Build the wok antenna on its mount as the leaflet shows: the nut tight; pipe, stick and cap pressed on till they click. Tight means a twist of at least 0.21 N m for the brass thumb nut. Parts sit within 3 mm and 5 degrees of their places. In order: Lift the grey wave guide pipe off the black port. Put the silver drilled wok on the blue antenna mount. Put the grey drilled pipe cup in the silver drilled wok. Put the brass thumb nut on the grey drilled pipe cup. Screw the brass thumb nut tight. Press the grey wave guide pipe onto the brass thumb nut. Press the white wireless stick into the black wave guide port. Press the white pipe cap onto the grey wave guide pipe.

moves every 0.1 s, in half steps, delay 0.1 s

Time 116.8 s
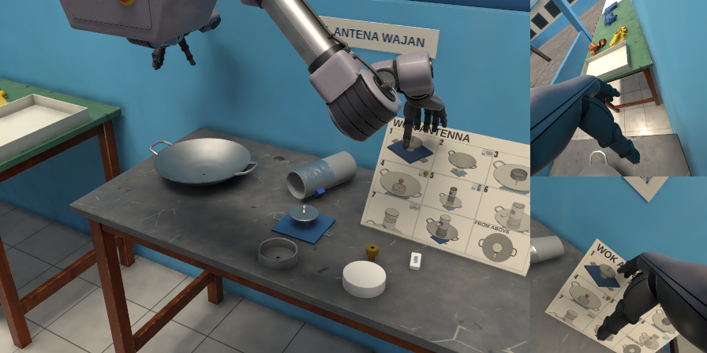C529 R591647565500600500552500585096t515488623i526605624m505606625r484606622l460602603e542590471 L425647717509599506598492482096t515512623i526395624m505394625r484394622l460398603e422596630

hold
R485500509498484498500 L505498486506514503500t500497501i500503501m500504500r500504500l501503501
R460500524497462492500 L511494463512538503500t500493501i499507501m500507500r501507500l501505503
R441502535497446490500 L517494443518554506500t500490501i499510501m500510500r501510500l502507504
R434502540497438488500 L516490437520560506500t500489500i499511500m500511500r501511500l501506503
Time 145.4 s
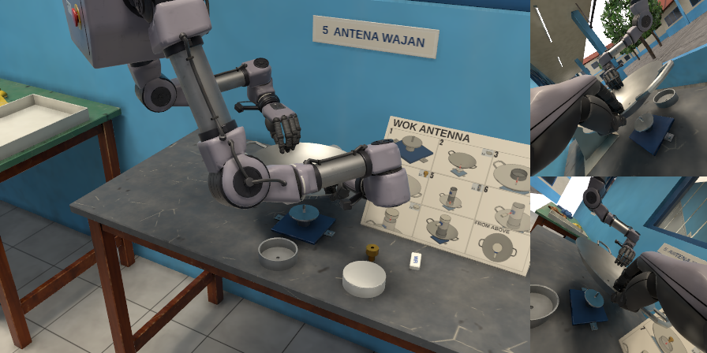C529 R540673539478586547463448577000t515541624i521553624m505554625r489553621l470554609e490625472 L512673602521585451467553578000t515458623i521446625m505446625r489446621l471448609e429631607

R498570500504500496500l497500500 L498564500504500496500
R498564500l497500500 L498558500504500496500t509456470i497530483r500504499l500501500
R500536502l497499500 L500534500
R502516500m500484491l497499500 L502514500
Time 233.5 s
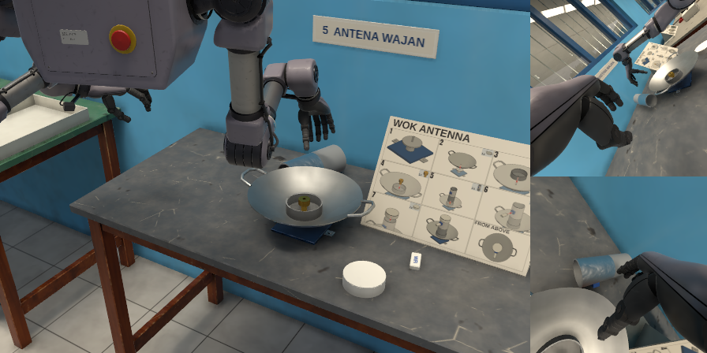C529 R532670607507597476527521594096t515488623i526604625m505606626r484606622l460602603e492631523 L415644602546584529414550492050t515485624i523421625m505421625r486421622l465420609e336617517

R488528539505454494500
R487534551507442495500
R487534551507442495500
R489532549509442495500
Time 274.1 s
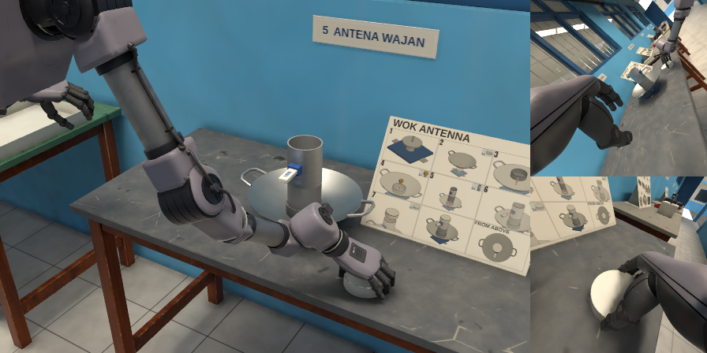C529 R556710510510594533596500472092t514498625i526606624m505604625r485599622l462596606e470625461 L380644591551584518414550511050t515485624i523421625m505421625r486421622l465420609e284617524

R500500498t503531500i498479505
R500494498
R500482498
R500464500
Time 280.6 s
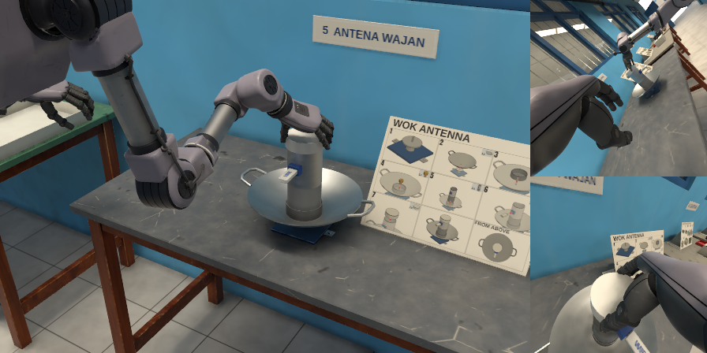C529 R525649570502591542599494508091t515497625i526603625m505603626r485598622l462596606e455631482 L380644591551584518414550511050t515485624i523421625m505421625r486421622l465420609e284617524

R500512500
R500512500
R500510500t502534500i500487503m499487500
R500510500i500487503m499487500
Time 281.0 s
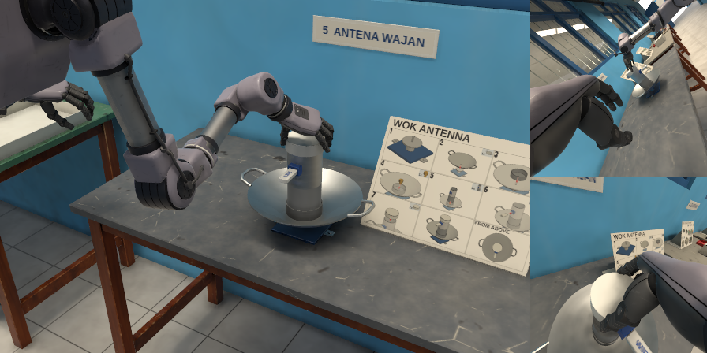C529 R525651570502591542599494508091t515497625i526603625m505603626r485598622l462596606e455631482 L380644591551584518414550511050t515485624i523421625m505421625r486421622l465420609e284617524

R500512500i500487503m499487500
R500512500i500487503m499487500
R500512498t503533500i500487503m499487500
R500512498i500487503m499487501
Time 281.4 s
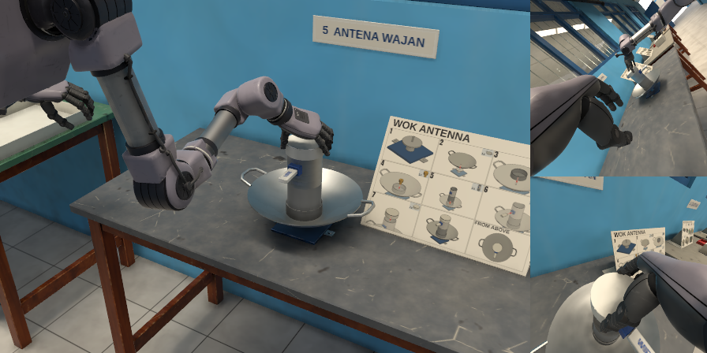C529 R525653570502591542599494508091t514496625i526603625m505603626r485598622l462596606e454631482 L380644591551584518414550511050t515485624i523421625m505421625r486421622l465420609e284617524

R500516498i500487503m499487501
R498520498t503534500i500487503m499487501
R498524498i500488503m499488501
R498526498i500488503m499488501
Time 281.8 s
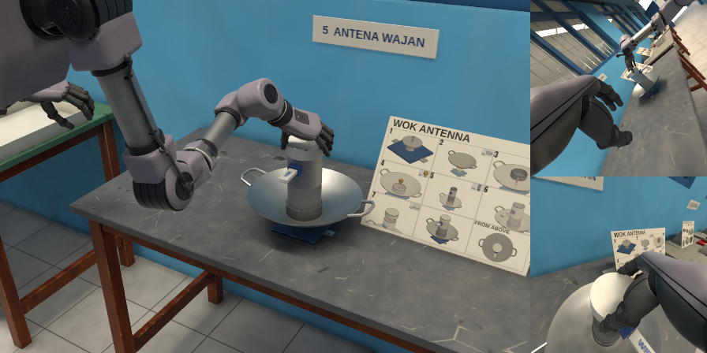C529 R525654570503590543599493508092t515496624i526603625m505602626r485598622l462596606e454631481 L380644591551584518414550511050t515485624i523421625m505421625r486421622l465420609e284617524

R498500498500500500500t501535500i499484503m500490500
R498500498498500502500
R500502500
hold
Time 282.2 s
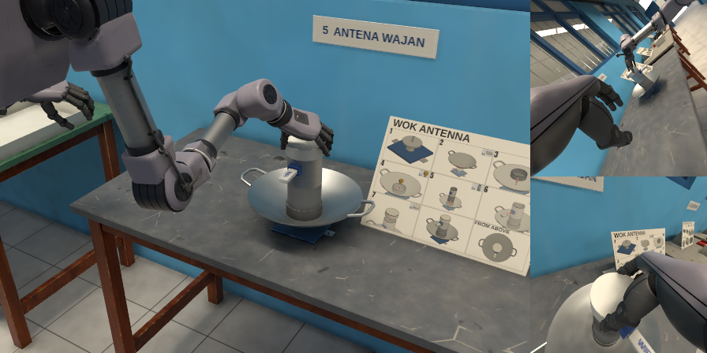C529 R525654570503590543599493508091t515496625i526603625m505603626r485598622l462596606e454632481 L380644591551584518414550511050t515485624i523421625m505421625r486421622l465420609e284617524

hold
hold
R500500500500500500500
hold
hold
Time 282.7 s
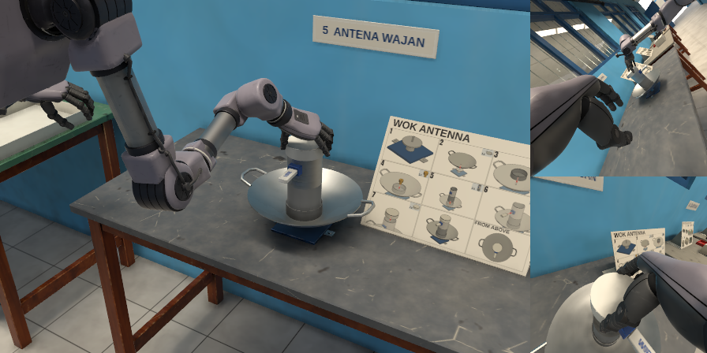C529 R525653570503590543599493508091t514496624i526602625m505603626r485598622l462596606e454632481 L380644591551584518414550511050t515485624i523421625m505421625r486421622l465420609e284617524

hold
R500500500500500500500t503534500
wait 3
R500502498t503531501i499486504m500490501
R500502498498500502500t501514502i499494502m500496501
Rt499500500i500501500m500501500
Rt499499500r500501500l500501500
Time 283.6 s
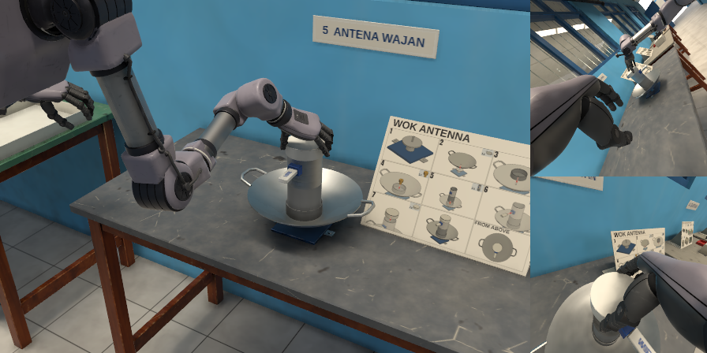C529 R525654570503591542599493508093t515495625i526604625m505604626r485598622l462596606e454631482 L380644591551584518414550511050t515485624i523421625m505421625r486421622l465420609e284617524

Rt500499500
Ri500500499m500501500r500502500l500501499
Rt500499500r500503500l500502499
Rt500498500r500504500l499504498
R498494496t500498500m500501500
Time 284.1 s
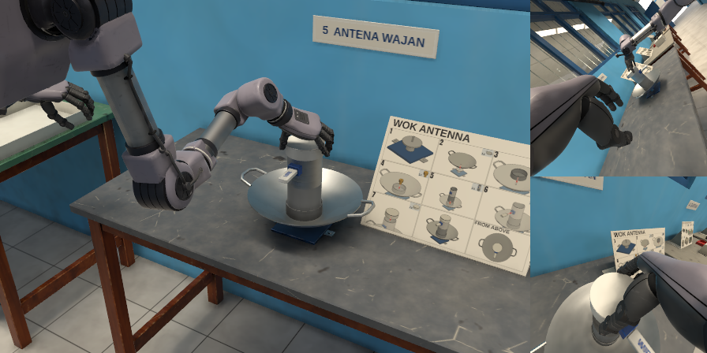C529 R525654570503591542599493508096t515492624i526604625m505605626r484602622l462596606e454631482 L380644591551584518414550511050t515485624i523421625m505421625r486421622l465420609e284617524

R499486490
R498470482
R502458474
R516456455t500499500r500502500l500502499
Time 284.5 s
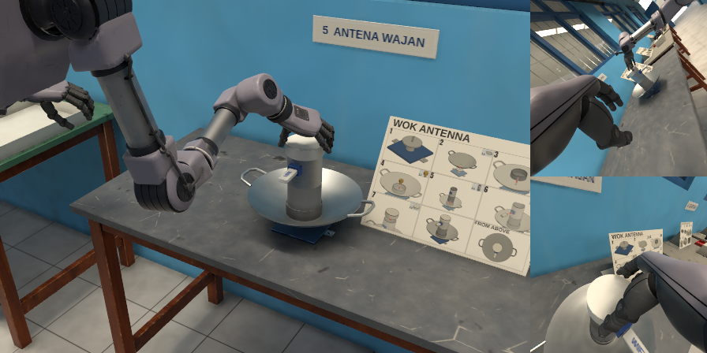C529 R525648567503591542599493508096t515491624i525601626m505606626r484603622l461599605e456631479 L380644591551584518414550511050t515485624i523421625m505421625r486421622l465420609e284617524

R532464435t500497499i500505499r500503500l499503499
R543476424
R547486422
R550492420l500501499
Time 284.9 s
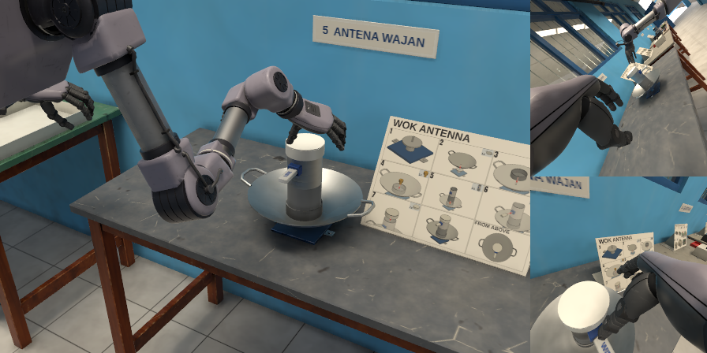C529 R533643552503591542599493508096t514488623i526605625m505606626r484606622l460601604e471624459 L380644591551584518414550511050t515485624i523421625m505421625r486421622l465420609e284617524

R549492422
R542492432
R533494451l500501500
R517498473
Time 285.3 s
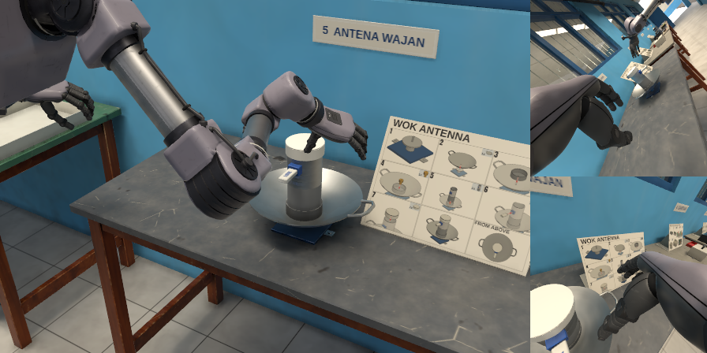C529 R541641539503591542599493508096t514488623i526605624m505606626r484606622l460602603e489603438 L380644590551584518414550511050t515485624i523421625m505421625r486421622l465420609e284617524

hold
hold
hold
hold
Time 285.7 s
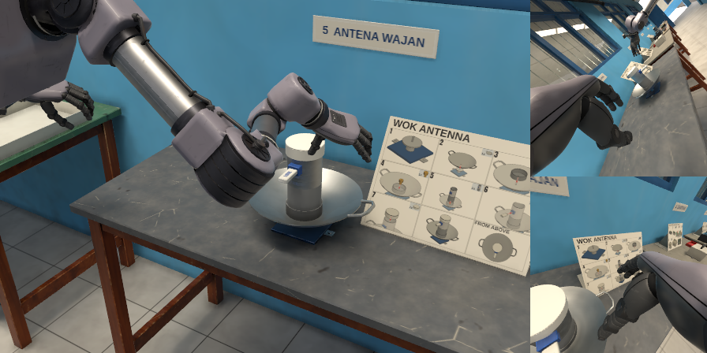C529 R542641538502591542599494508096t514488623i526605624m505606626r484606622l460602603e491599436 L380644591551584518414550511050t515485624i523421625m505421625r486421622l465420609e284617524

hold
hold
hold
hold
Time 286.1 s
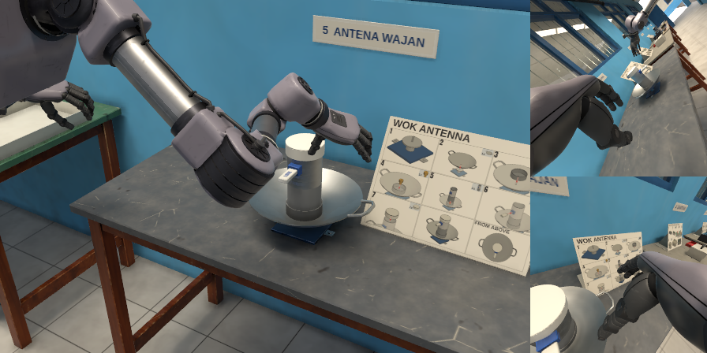C529 R542641538502591542599494508096t514488623i526605624m505606626r484606622l460602603e491599436 L380644591551584518414550511050t515485624i523421625m505421625r486421622l465420609e284617524

hold
hold
hold
hold
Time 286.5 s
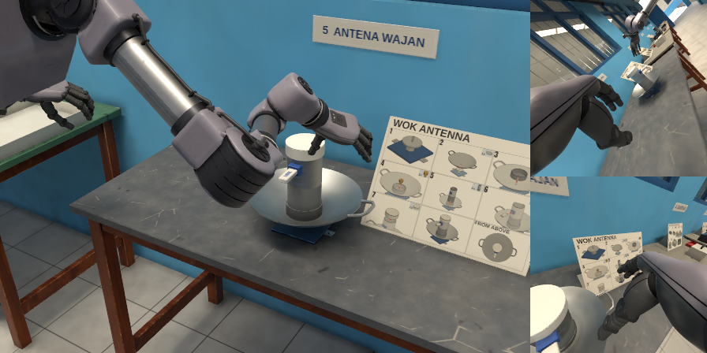C529 R542641538502591542599494508096t514488623i526605624m505606626r484606622l460602603e491599436 L380644591551584518414550511050t515485624i523421625m505421625r486421622l465420609e284617524

done
